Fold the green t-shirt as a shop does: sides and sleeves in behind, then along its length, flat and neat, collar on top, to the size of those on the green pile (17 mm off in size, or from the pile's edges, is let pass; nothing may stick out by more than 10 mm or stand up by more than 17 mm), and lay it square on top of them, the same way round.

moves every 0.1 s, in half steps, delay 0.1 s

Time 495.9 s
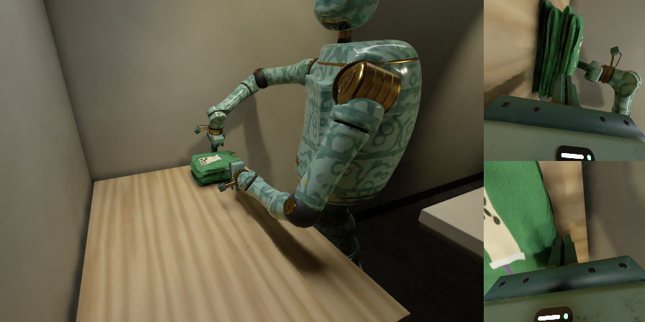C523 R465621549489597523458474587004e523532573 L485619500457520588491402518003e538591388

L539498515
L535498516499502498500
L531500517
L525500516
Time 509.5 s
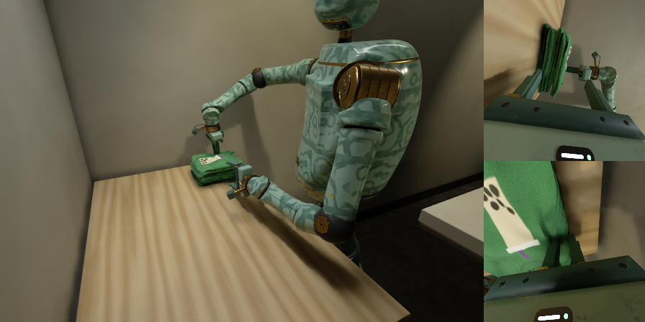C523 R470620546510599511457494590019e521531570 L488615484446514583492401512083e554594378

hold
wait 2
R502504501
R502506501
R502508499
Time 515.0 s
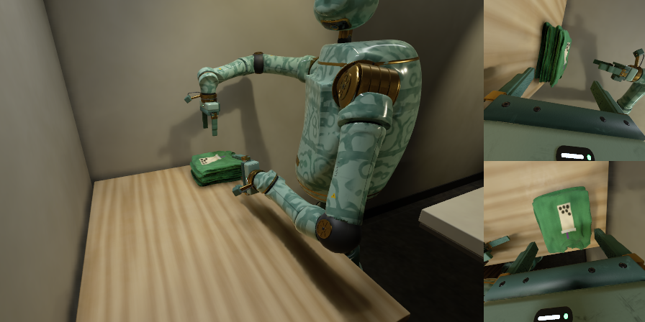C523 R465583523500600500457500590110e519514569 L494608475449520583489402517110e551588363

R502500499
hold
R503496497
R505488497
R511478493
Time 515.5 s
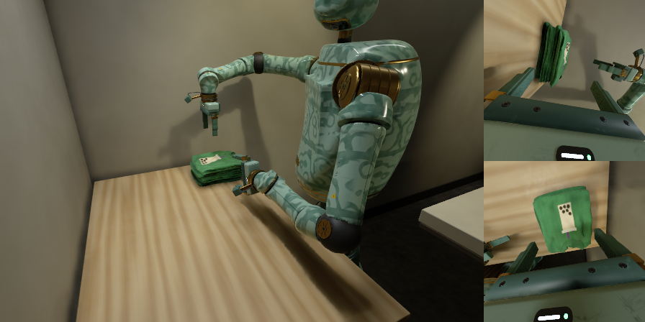C523 R466582522500600500457500590110e519514570 L494608475449520583489402517110e551588363

R514470490
R517464487
R521462486
R523458484
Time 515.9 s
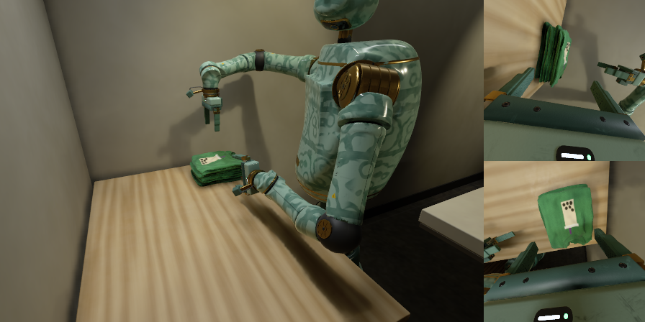C523 R469576520500600500457500590110e520512570 L494608475449520583489402517110e551588363

R523458484498500501500
R521458484
R519462487
R516468490
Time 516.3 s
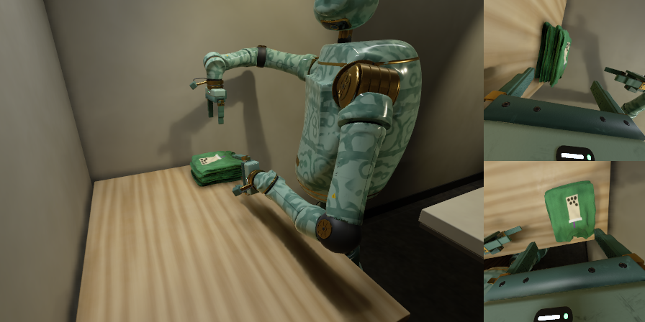C523 R473568517499600499457500590110e522507571 L494608475449520583489402517110e551588363

R512476491
R509484494
R505492497
hold
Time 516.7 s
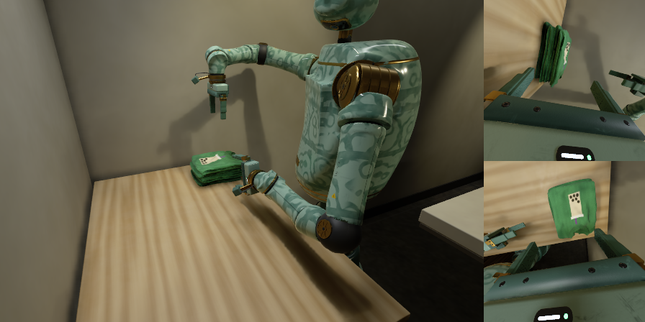C523 R475563516500600500457500590110e523505571 L494608475449520583489402517110e551588363

hold
hold
hold
hold
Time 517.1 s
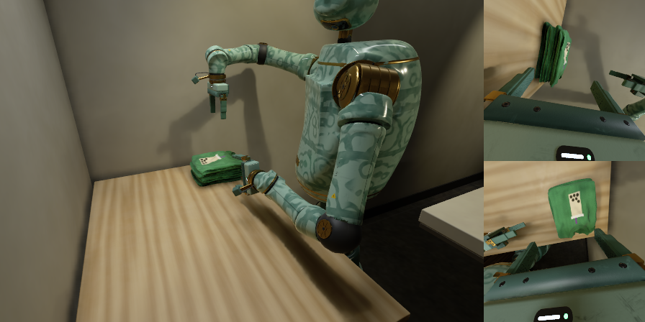C523 R475563516500600499457500590110e523505571 L494608475449520583489402517110e551588363

hold
hold
hold
hold
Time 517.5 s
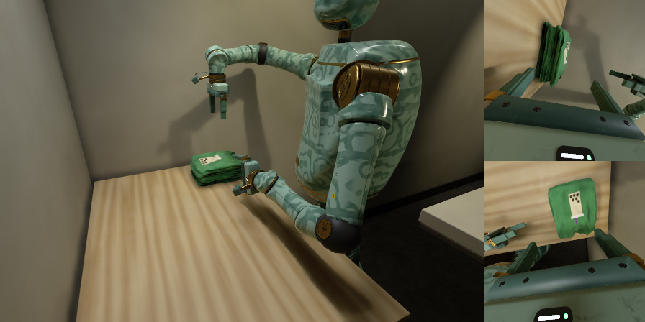C523 R475563516500600499457500590110e523505571 L494608475449520583489402517110e551588363

done
